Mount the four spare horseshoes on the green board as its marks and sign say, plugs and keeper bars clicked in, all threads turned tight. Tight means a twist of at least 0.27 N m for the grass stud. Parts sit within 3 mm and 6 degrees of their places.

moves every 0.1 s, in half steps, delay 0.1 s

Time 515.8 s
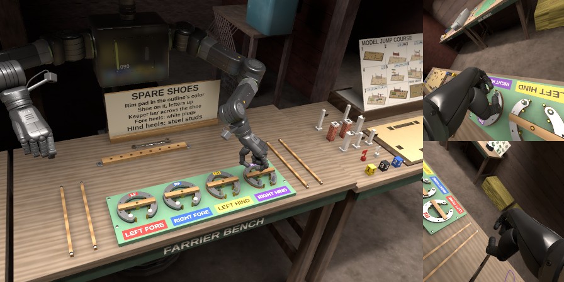C536 R401657433501600500570500428010t517529606i517565608m507543574r490540566l478539559e328631500 L553703486499600499405500532009t518470607i517435608m506457574r490460566l479461559e551652572

L530518519500418498500
L527526517500418500500e460512450
L521534515500418500500e454512444
L516536512500426500500e451512445
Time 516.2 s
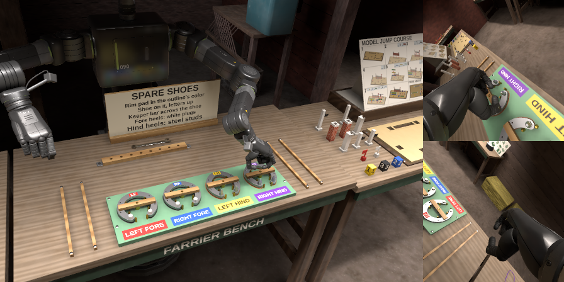C536 R401657433501600500570500429010t517529606i517565608m507543574r490540566l478539559e328631500 L559707490499600499403499476009t518470607i517435608m506457574r490460566l479461559e544655563

L510536509500438500500
L507532506500454500500
L503526505500468498500
L501516504500482498500
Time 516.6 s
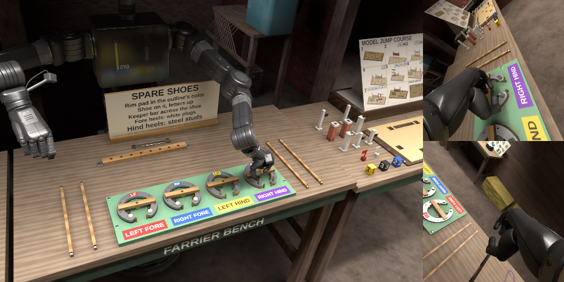C536 R401657433501600500570500428010t517529606i517565608m507543574r490540566l478539559e328631500 L562714491499600499423499436009t518470607i517435608m506457574r490460566l479461559e535657553

hold
hold
hold
L502508500
